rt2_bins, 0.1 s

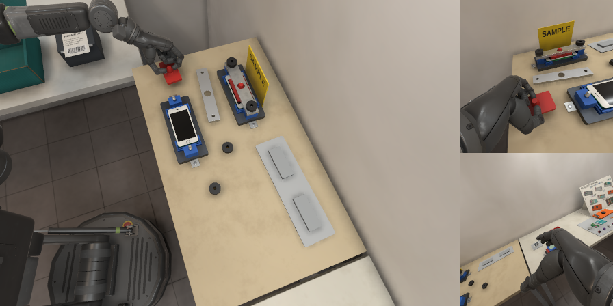R 384 -200 1164, 39 70 -60, 89 -44 7, 96, tips 15 -12 123, 21 106 124, 4 106 125, -13 107 122, -28 104 102. L 387 573 878, 20 -42 -89, -92 -39 -3, 7, tips 17 -33 106, 18 -65 107, 6 -44 68, -10 -41 61, -22 -40 55. Camera 525 40 1525, 5 37 -93, 100 -6 3

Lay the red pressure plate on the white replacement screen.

0 128 128 128 128 128 128 0 128 128 128 128 128 128 128 128 128 128 128 128 128 128 128 130 119 139 128 128 128 241 128 128 128 128 129 128 128 128 128 128 128 128 128 128 128
